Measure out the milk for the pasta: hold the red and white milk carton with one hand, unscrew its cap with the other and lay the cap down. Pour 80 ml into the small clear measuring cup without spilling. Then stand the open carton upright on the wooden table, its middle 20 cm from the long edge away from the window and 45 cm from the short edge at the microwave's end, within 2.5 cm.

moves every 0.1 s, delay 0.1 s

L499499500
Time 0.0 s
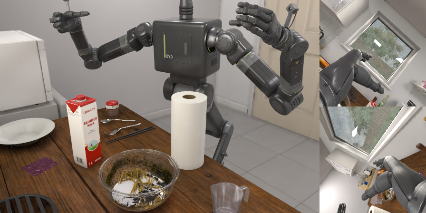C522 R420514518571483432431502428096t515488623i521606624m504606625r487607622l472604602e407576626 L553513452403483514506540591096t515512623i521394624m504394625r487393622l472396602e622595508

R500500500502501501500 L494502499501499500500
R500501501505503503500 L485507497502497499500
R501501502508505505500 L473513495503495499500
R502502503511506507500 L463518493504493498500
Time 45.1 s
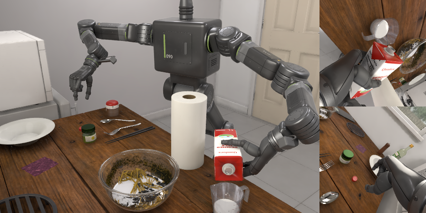C522 R415598531488597478457475413034t515513625i515581625m506543574r490540566l479539559e403540635 L545606421416514552496402520061t515492624i521416626m504416626r487417622l472418609e608566477

hold
hold
hold
hold
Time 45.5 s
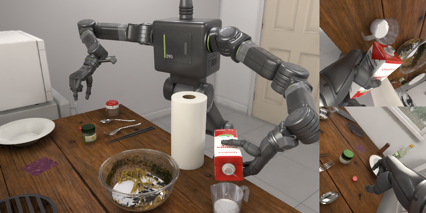C522 R415598531488597478457475413034t515513625i515581625m506543574r490540566l479539559e403540635 L545606421416514552496402520061t515492624i521416626m504416626r487417622l472418609e608566477

hold
hold
L500495502496498501500
L500493503490497501500
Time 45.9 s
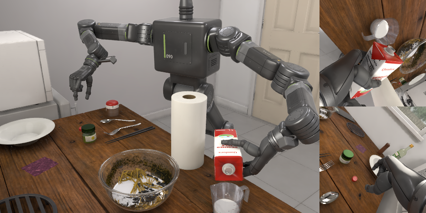C522 R415598531488597478457475413034t515513625i515581625m506543574r490540566l479539559e403540635 L545605421416514552496402521061t515492624i521416626m504416626r487417622l472418609e609565477

L501491505485498502500
L502488504483501503500
L505478500483502502500
L508467494483501500500
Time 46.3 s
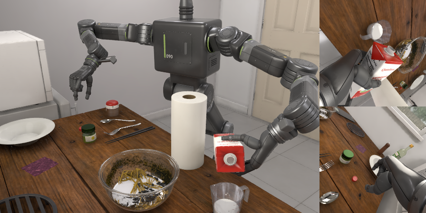C522 R415598531488597478457475413034t515513625i515581625m506543574r490540566l479539559e403540635 L546601422415523547500409542061t514492624i521416626m504416626r487416622l472417609e619562483

L509456487484499499500
L507450481485498498500
L498449476485497498500
L487452473486496498500
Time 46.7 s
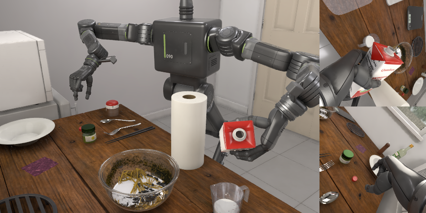C522 R415598531488597478457475413034t515513625i515581625m506543574r490540566l479539559e403540635 L549584414414534539497421562061t514492624i521416626m504416626r487416622l472417609e621556483

L474459473486496498500t505461492m500514498r500505499
L465464475487495499500
L457469481487494499500
L452472488487493500500e481496488
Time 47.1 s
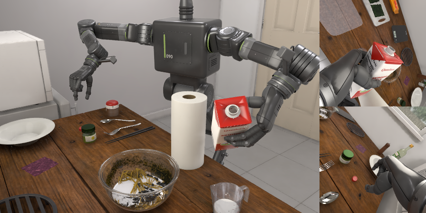C522 R415598531488597478457475413034t515513625i515581625m506543574r490540566l479539559e403540635 L536570404413542526491435575061t514492624i521416626m504416626r487416622l472417609e612556477

L449475497488493500500
L448478504488493500500
L447481512488494501500
L447484519489495501500
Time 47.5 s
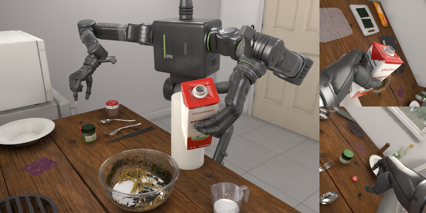C522 R415598531488597478457475413034t515513625i515581625m506543574r490540566l479539559e403540635 L516562403411545511484449584061t515492624i521416626m504416626r487417622l472418609e606555474

L449488525489497501500
L451492528490498501500
L453494532490498502500
L455497536490499502500
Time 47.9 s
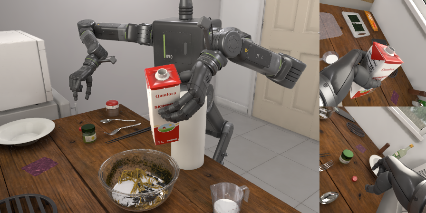C522 R415598531488597478457475413034t515513625i515581625m506543574r490540566l479539559e403540635 L495559413410544501482462591061t515492624i521416626m504416626r487417622l472418609e599557471

L459498540490499502500e483507496
L463499544490499502500e482508496
L468500548490498501500e481508496
L473504552490497501500
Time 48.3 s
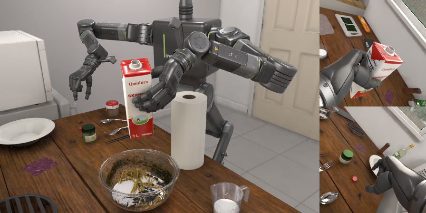C522 R415599531488597478457475413034t515513625i515581625m506543574r490540566l479539559e403540635 L480559430409542493481475595061t515492624i521416626m504416626r487417622l472418609e592561470

L479507554490496500500
L484512554491495500500
L489517553491493500500
L491524551491491499500e468523503
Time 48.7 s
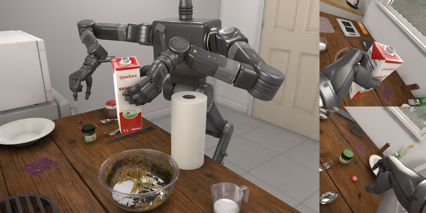C522 R415599531488597478457475413034t515513625i515581625m506543574r490540566l479539559e403540635 L473564450410540481474487596061t516492624i521416626m503416626r487417622l472418609e582568470

L493532547491490499500e464526507
L493537542491489498500e462536513
L494543537492489498500e463551525
L493545533493489498500e467559535
